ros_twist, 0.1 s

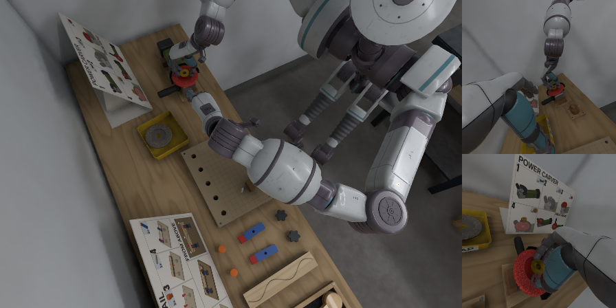R 535 -524 975, 1 -1 -100, 54 -84 1, 32, tips 19 30 153, 34 83 154, 9 81 154. L 658 -240 1103, -9 -34 -94, 17 92 -35, 119, tips 21 14 151, 30 -130 153, 6 -130 154. Base. Camera 925 154 1868, -28 -27 -92, -72 69 1

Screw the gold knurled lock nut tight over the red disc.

right_twist: {linear: {x: 0.004, y: -0.009, z: -0.001}, angular: {x: -0.01, y: -0.03, z: -2.04}}
right_gripper: {position: 0.016}
right_thumb: {thumb_x: 0.000, thumb_y: 0.000, thumb_z: 0.000}
right_index: {index_x: 0.000, index_y: 0.000, index_z: 0.000}
right_middle: {middle_x: 0.000, middle_y: 0.000, middle_z: 0.000}
left_twist: {linear: {x: 0.000, y: 0.000, z: 0.000}, angular: {x: 0.00, y: 0.00, z: 0.00}}
left_gripper: {position: 0.119}
left_thumb: {thumb_x: 0.000, thumb_y: 0.000, thumb_z: 0.000}
left_index: {index_x: 0.000, index_y: 0.000, index_z: 0.000}
left_middle: {middle_x: 0.000, middle_y: 0.000, middle_z: 0.000}
cmd_vel: {linear: {x: 0.000, y: 0.000}, angular: {z: 0.00}}
